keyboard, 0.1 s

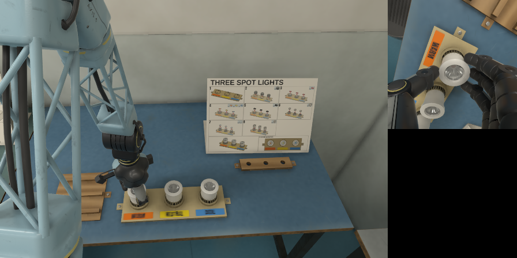R -168 785 471, -1 100 4, -46 -4 89, 53, tips 0 -36 175, 30 29 177, 0 41 179, -30 29 177. Base. Camera 873, 2 72 69, 100 -2 0

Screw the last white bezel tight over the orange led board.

> a1 e12 x15 middle 0 1 0
